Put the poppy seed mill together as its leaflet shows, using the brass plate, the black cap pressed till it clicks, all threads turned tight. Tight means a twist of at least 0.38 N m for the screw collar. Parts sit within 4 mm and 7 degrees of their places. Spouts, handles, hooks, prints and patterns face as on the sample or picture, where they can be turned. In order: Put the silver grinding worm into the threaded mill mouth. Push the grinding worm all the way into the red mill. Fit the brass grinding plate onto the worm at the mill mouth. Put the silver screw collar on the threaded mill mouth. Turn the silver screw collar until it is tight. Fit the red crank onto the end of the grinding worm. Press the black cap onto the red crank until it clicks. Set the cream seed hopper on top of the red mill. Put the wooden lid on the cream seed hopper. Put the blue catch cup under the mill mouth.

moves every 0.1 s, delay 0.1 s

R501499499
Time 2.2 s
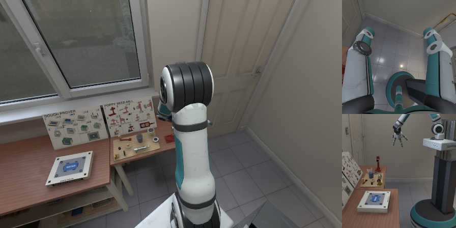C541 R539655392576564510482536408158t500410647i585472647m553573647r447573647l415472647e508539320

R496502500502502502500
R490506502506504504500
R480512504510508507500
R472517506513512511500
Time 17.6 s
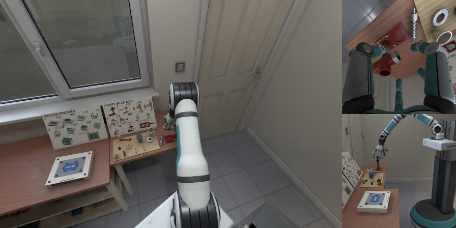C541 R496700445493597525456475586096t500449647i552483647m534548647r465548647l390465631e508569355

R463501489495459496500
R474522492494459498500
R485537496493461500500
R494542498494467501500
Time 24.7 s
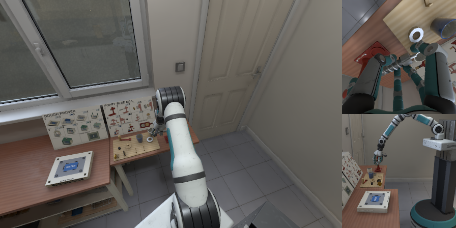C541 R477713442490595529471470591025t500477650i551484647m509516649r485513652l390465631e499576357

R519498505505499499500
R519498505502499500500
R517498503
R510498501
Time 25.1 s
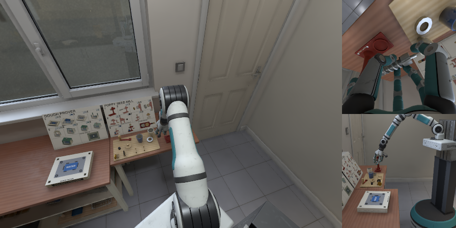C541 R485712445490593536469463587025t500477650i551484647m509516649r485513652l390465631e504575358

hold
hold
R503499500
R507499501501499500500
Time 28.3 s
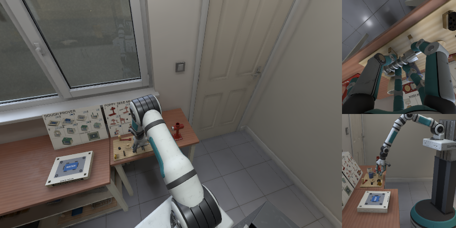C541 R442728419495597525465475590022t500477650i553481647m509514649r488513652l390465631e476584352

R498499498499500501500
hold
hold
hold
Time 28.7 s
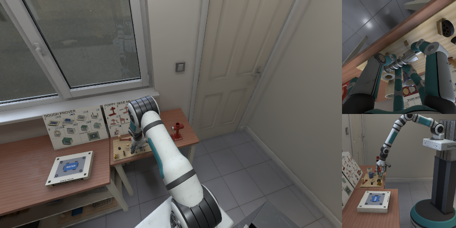C541 R440729417494597523465476591022t500477650i553481647m509514649r488513652l390465631e475585352

R501498500
hold
R502498500
hold
R501498500
hold
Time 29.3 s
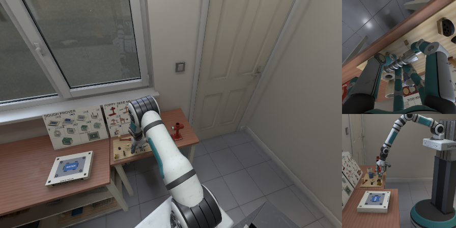C541 R440729418494597523465476591022t500477650i553481647m509514649r488513652l390465631e475585352

hold
R499503499501502499500
R498507499501504498500
R498509499
R500508499500501499500
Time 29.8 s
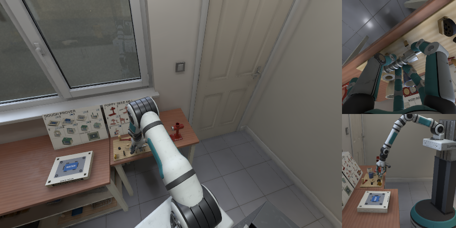C541 R440731418496597524468476591022t500477650i553481647m509514649r488513652l390465631e473588352

R501507499
R501506499
hold
R501500500
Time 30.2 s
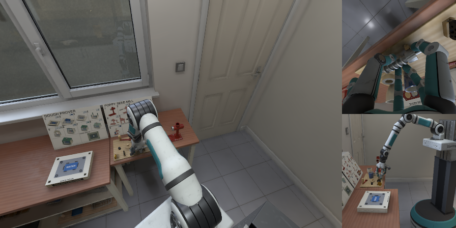C541 R440734417497597524468476592022t500477650i553481647m509514649r488513652l390465631e473590353

hold
hold
Rt500496499i512496500m504506500r498502500
Rt500489497i518495499m505506500r496507501
Ri518495499m506506500r497508501
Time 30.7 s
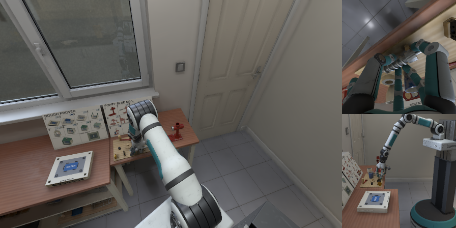C541 R440735418497597524468476592026t500474649i556480647m510516648r488513652l390465631e473590353

Rt500490496i515497498m505505499r497508500
Rt500497499i503500500m503503499r496507500
Rt500502500i498501501m501501499r496507500
Rt500504501r496506499
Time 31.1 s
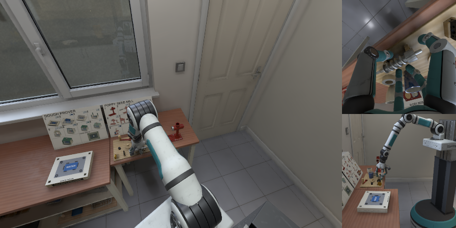C541 R440735418497597524468476592043t500465646i572477646m515521647r484522653l390465631e473590353

Rt500504501
Rt500502500r499501498
Rr501499498
Rr502497498
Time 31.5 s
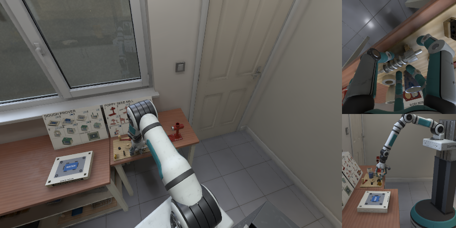C541 R440735418497597524468476592043t500469647i569478647m515521647r481526651l390465631e473590353

Rr502497497
Rr502497497
R499501498500501502500r502498497
R496503497500501503500
R495503496499501503500
R496502496499501503500
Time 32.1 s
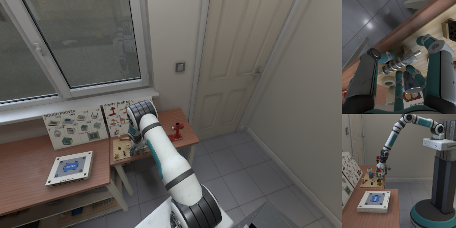C541 R439736417495597524469475592040t500469647i569478647m515521647r484522647l390465631e472590353

R498501498
R500500499
hold
hold
hold
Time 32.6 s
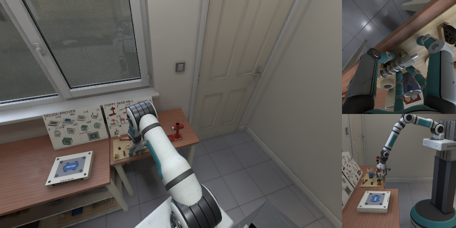C541 R437736416493597524471475592040t500469647i569478647m515521647r485522646l390465631e472591353

hold
R501500499
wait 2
R501499499
hold
Rt500511500m495493500r505493501
Rt500513500
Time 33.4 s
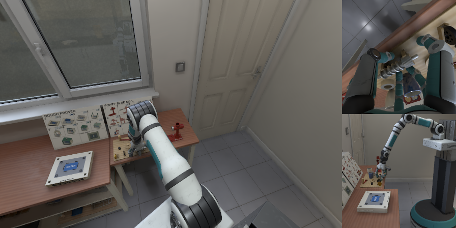C541 R437737416493597524471475592037t500471647i569478647m514520647r485521647l390465631e472591353

hold
Rm496493500r505493500
Rt500506499m496493500r504493500
Rt500508498m496493500
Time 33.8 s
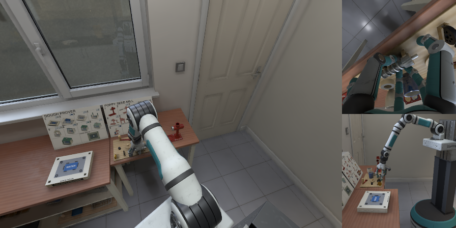C541 R437736416493597524471475592024t500479648i569478647m511516650r489516650l390465631e472591353

Rt500510496m495490498r505491498
Rt500512494m495490497r505490497
Rt500513492m496490496
Rt500514491
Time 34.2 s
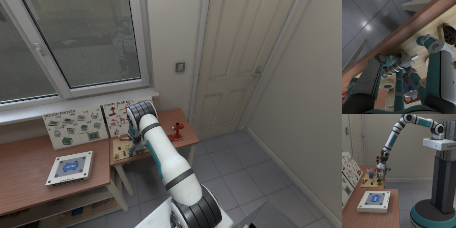C541 R437736416493597524471475592022t500481648i569478647m510516652r489516651l390465631e472591353

hold
hold
hold
R500489500
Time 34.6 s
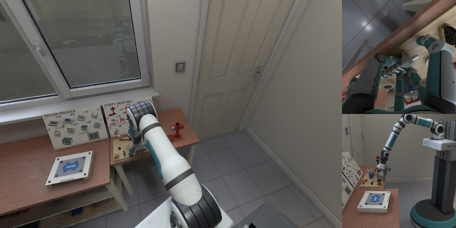C541 R437737416493597524471475592023t500482646i569478647m511517652r490517652l390465631e472591353

R502479501
R511471506
R523468513
R537471523501500500500
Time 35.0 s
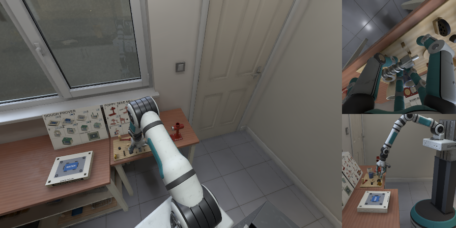C541 R442726419493597524471475592023t500482646i569478647m511517652r490517652l390465631e477583352

R549476531
R554480533501500500500
R553480533502500500500
R547482528
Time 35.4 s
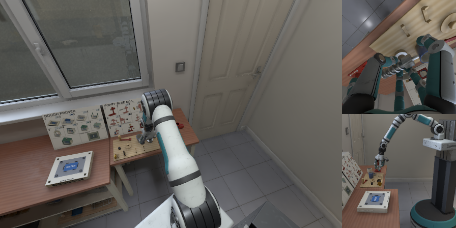C541 R463717432492596526471473592023t500482646i569478647m511517652r490517652l390465631e490578356

R539485523501501499500
R528490516
R520495509501500499500
R511498504
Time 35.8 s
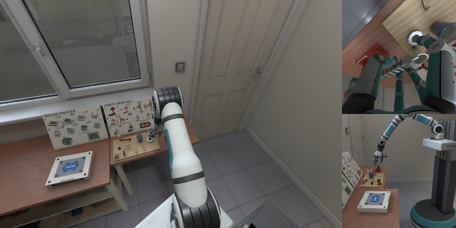C541 R475713440493596526471473592023t500482646i569478647m511517652r490517652l390465631e496577357

hold
R500498499
hold
hold
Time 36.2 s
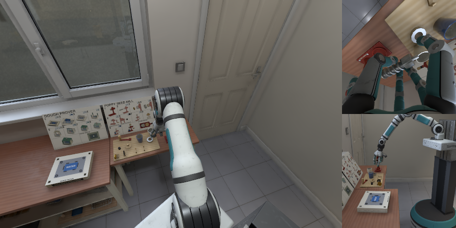C541 R477713441494596527471473592023t500482646i569478647m511517652r490517652l390465631e498577358

hold
R505499500506501500500
R511499501510502501500
R516498501508501501500
R520498504504500500500
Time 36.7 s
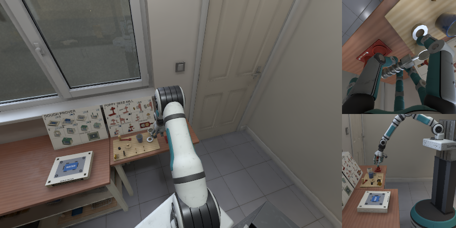C541 R479713441494594534472466590023t500482646i569478647m511517652r490517652l390465631e499576357

R519498505
R516498504
R509498502
hold
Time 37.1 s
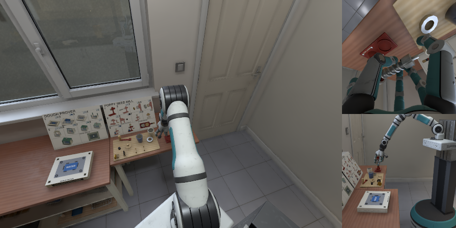C541 R487713443493593537472463588023t500482646i569478647m511517652r490517652l390465631e503575358

hold
hold
hold
R502499499
R504499500
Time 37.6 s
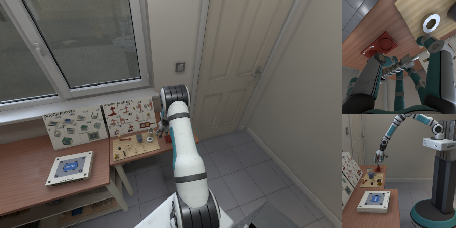C541 R487713444494593537472463588023t500482646i569478647m511517652r490517652l390465631e503575358

R506498500
R506498500
R506498501
R506499501
